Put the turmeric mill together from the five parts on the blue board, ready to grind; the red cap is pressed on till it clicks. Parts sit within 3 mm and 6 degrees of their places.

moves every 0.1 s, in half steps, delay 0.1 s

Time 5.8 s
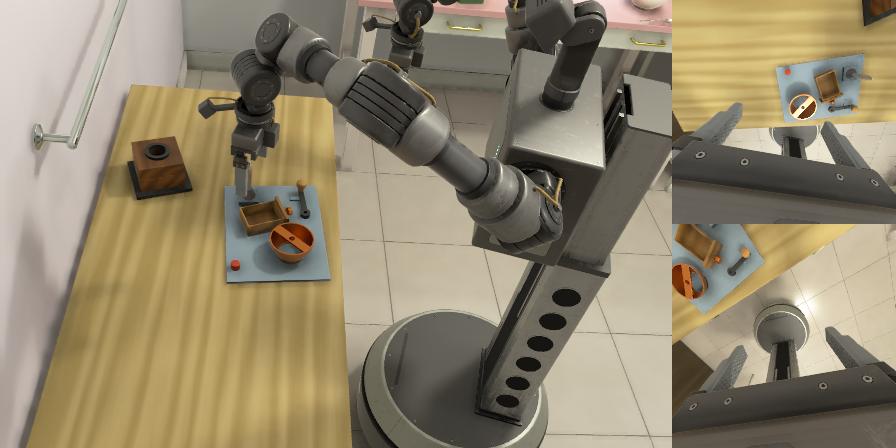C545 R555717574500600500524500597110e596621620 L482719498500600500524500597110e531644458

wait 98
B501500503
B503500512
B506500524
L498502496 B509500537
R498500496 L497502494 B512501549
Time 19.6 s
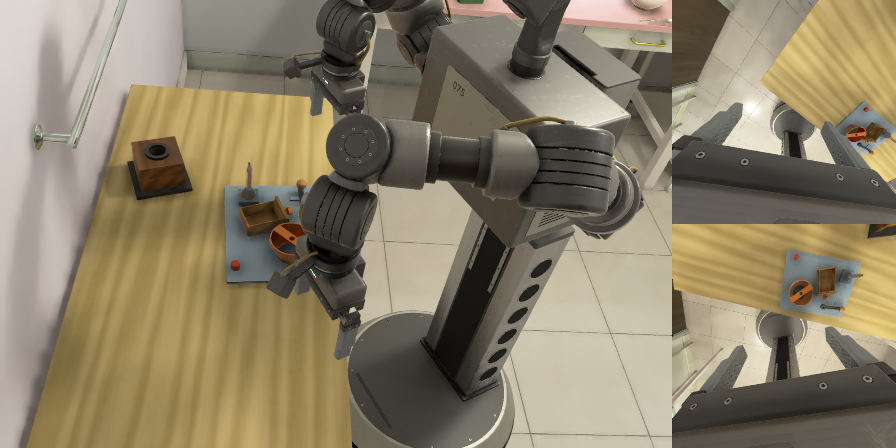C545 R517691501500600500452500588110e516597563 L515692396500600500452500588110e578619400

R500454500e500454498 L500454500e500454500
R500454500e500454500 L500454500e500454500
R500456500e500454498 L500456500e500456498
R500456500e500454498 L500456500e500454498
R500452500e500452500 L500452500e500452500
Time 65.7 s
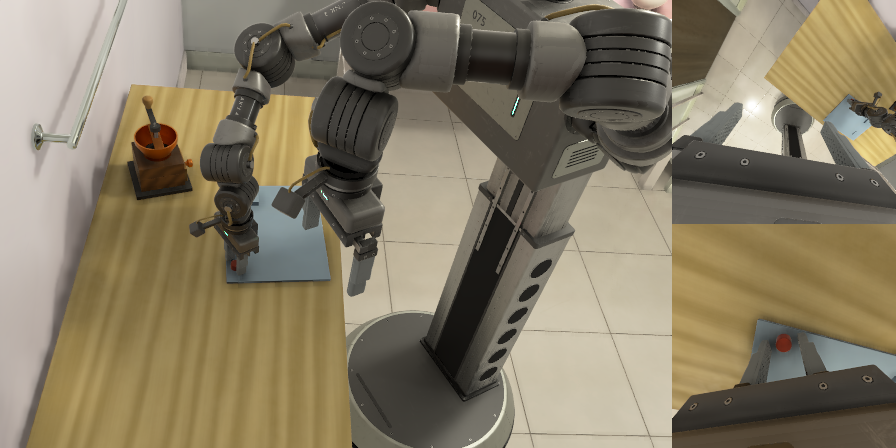C545 R475792502500600500441500580039e483687551 L515659396500600500452500588110e578584400

hold
R500500502500500500462
hold
R500500500
hold
hold
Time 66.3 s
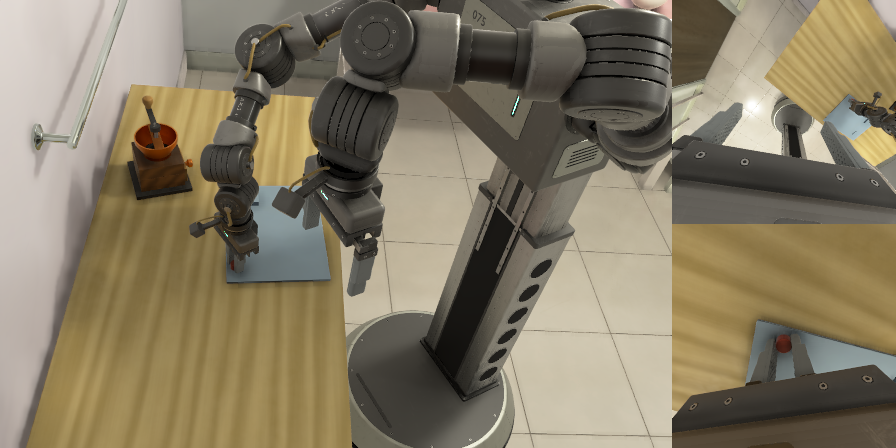C545 R475792502500600500441500580020e483687551 L515659396500600500452500588110e578584400

hold
R498486502
R495462509
R481438525e470456536
R464426547
R448424567
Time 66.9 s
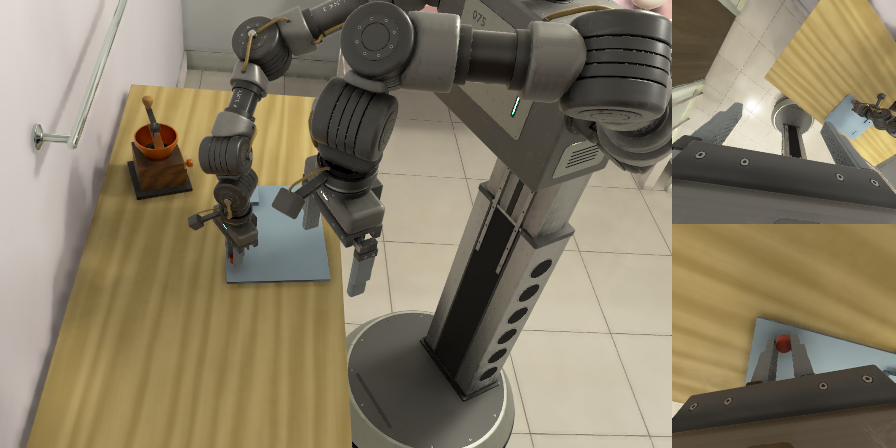C545 R474786504500600500441500580020e481683555 L515659396500600500452500588110e578584400

R439428578
R438434582
R436438583
R434440583e489450570
R432444585e492448566
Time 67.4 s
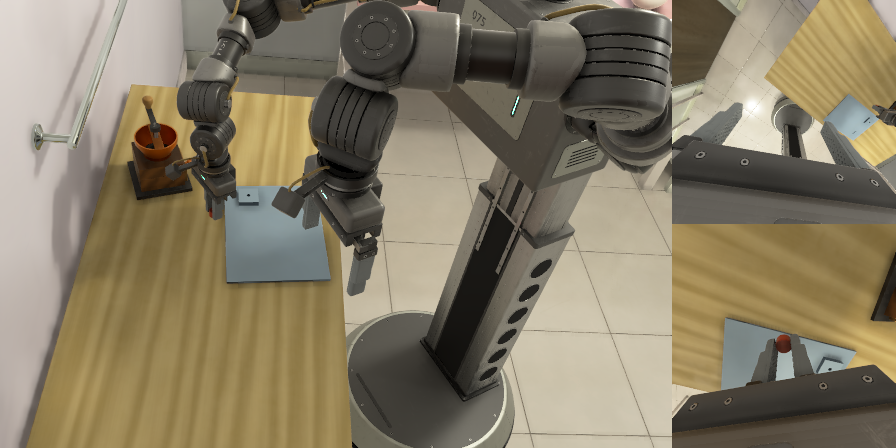C545 R459768522500600500441500580020e474670573 L515659396500600500452500588110e578584400

R434448585
R432448587
R433452589
R431454589
R429456590
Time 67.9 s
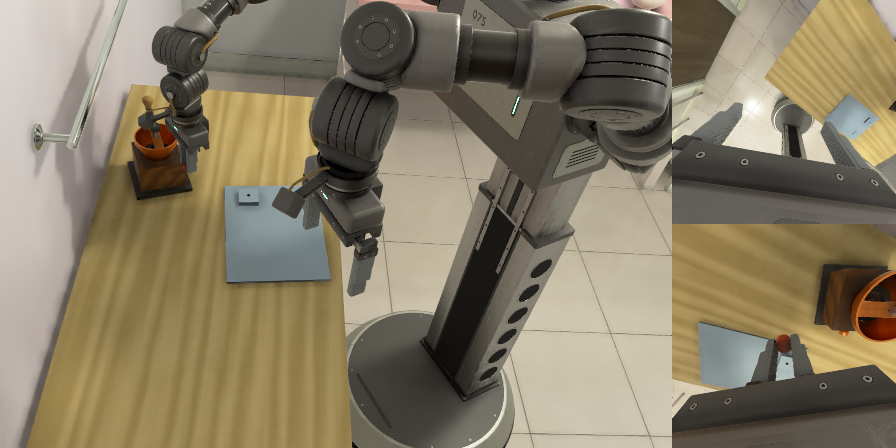C545 R443755543500600500441500580020e473660588 L515659396500600500452500588110e578584400

R431460589
R429468590e500474512
R432480585e496484497
R444498570e494496485
R464518547
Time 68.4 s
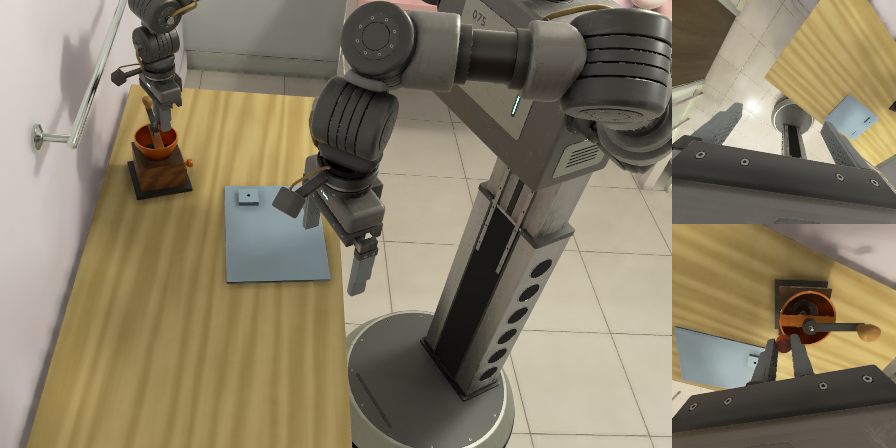C545 R426747565500600500441501580020e474653593 L515659396500600500452500588110e578584400

R483526522
hold
R500504500
hold
hold
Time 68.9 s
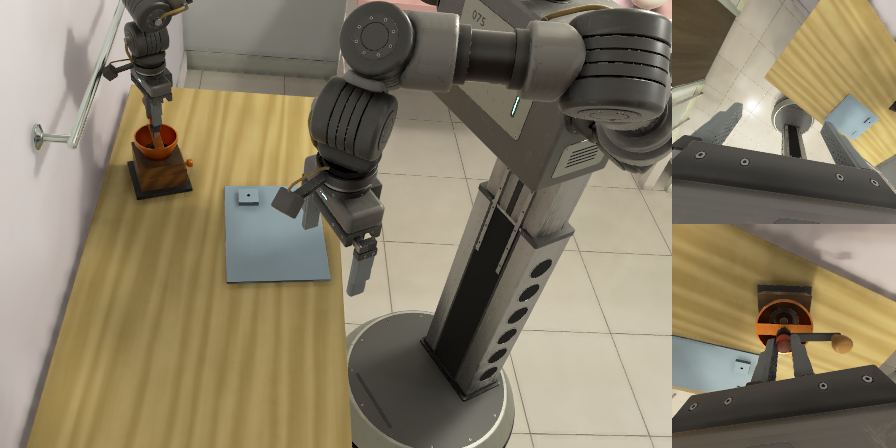C545 R420750571500600500441500580020e473656590 L515659396500600500452500588110e578584400

R500500500
R500504500
R500508502
R500510502
R500510500
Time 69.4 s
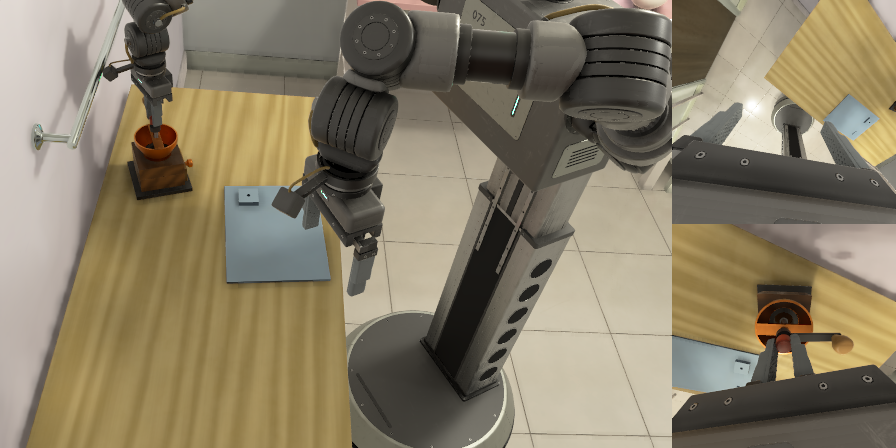C545 R421751572500600500441500580020e473656590 L515659396500600500452500588110e578584400

R500510498
R500510498
R500506500
R500500500
hold
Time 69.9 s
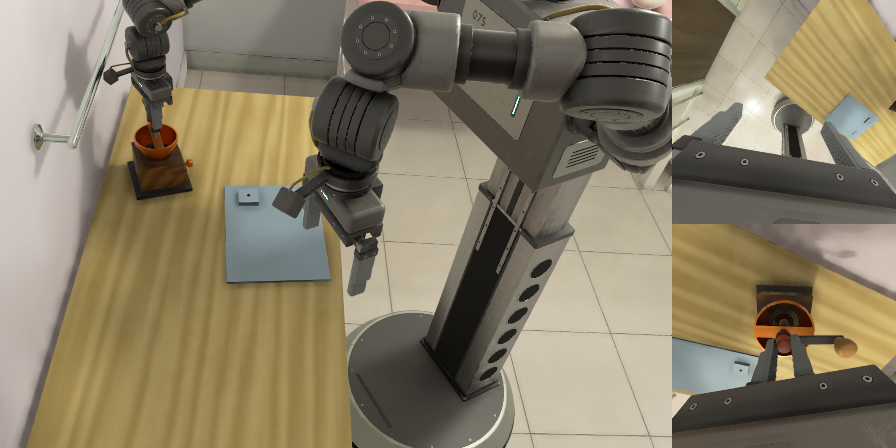C545 R421753571500600500441500580020e473657589 L515659396500600500452500588110e578584400

hold
hold
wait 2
R502508500
R502514500
R502520500
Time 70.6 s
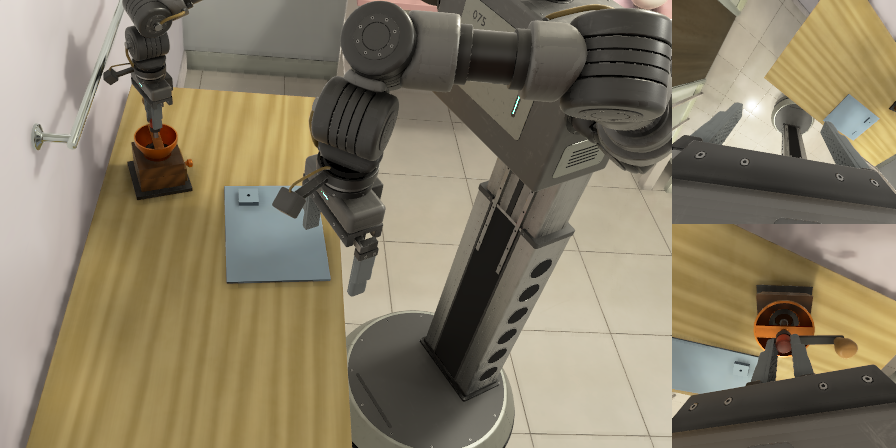C545 R421753571500600500441500581020e473657589 L515659396500600500452500588110e578584400

R500526500
R500528500
hold
hold
R500508500
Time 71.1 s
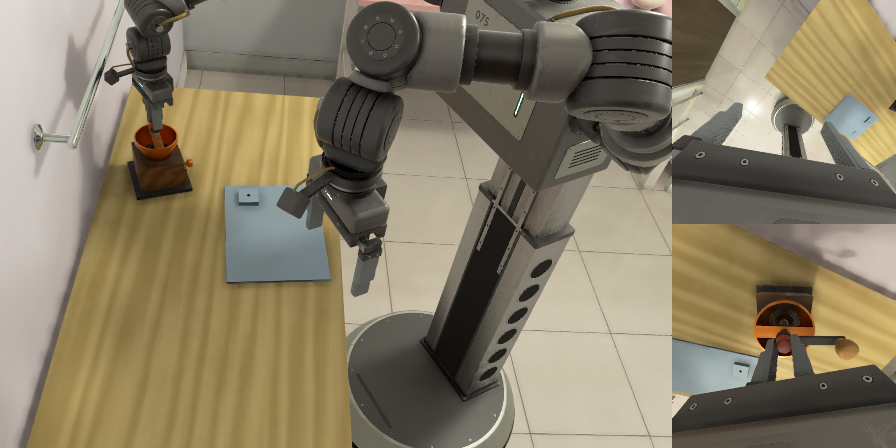C545 R421753571499600500441499581020e473658588 L516659396500600500452500588110e578584400

R502494500500500498500
R500492500
hold
hold
R504492498
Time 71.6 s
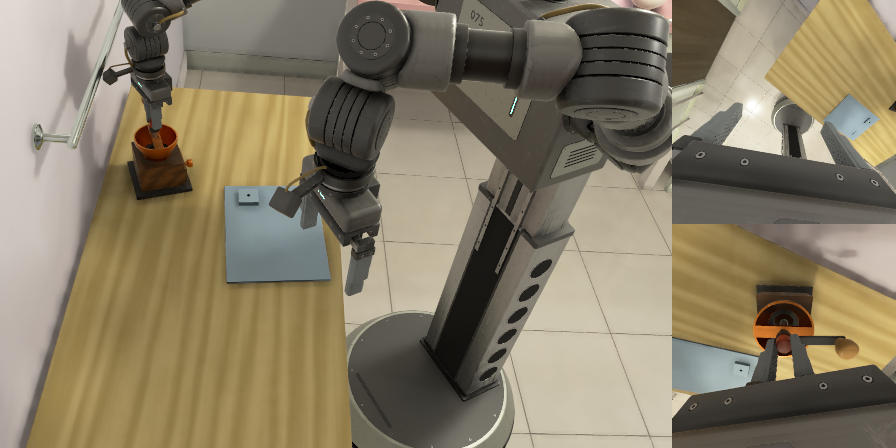C545 R420753571500600500441500581020e473657589 L514659396500600500452500588110e578584400

hold
R500500500
R500506500
R500508500500500500521
hold
